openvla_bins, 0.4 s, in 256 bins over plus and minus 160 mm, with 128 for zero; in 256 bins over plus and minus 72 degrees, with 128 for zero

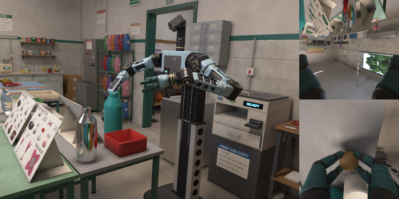R -329 187 1873, -4 98 19, 77 -9 63, 21, tips 19 -19 130, 19 18 130, -19 18 130, -19 -19 131. L -34 -74 1179, -97 17 16, -13 19 -97, 112, tips 19 94 113, 19 -94 113, -19 -94 113, -19 94 113. Base. Camera 590, 5 -98 -19

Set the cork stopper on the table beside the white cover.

128 128 128 128 128 128 63 128 119 130 127 138 130 127 140 131 127 116 131 117 143 167 128 133 129 255 128 124 130 128 132 131 128 132 131 128 124 131 128 128 128
